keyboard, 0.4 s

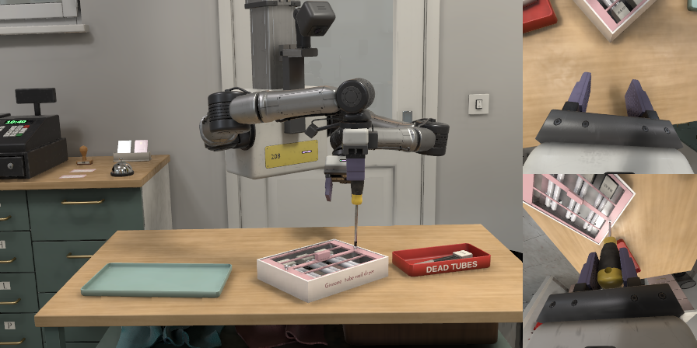R 202 274 1354, 0 100 0, 16 0 99, 31. L 194 370 1554, -18 76 -62, -96 0 28, 56. Base. Camera 496, -1 19 98, 100 3 0

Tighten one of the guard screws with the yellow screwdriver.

R> r7 q28 x9
